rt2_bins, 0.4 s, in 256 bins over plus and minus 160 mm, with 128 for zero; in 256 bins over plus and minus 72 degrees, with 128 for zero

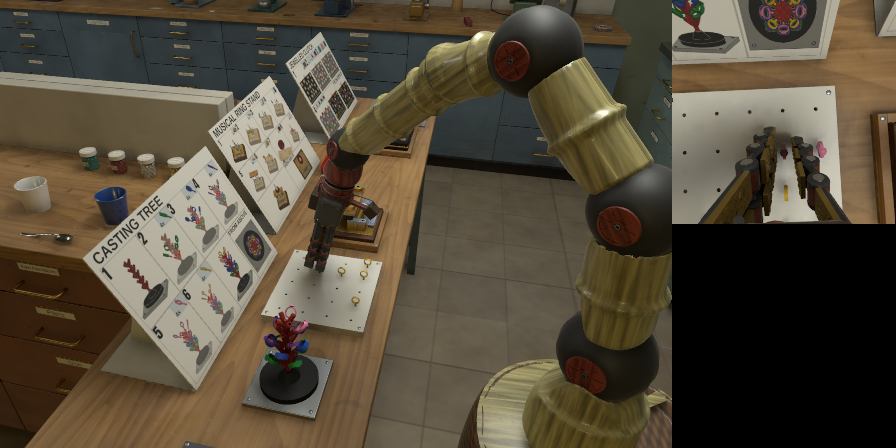R 534 -304 897, 24 0 -97, -1 -100 0, 18. Base. Camera 281 589 1594, 19 -81 -55, -97 -23 0

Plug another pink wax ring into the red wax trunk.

0 128 128 127 128 128 128 255 128 128 128
